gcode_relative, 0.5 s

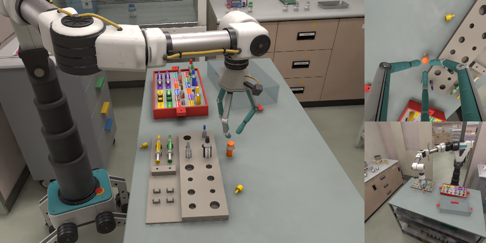R 509 -543 93, -1 1 -100, -95 30 1, 26, tips 0 -19 199, 17 10 200, -17 10 199. Base. Camera 151 -1183 629, 26 78 -57, 94 -34 -4

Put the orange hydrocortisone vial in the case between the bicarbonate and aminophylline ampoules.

G91 G1 X0.1 Y0.0 Z-3.6 A0.0 B0.0 C0.0 S25.7
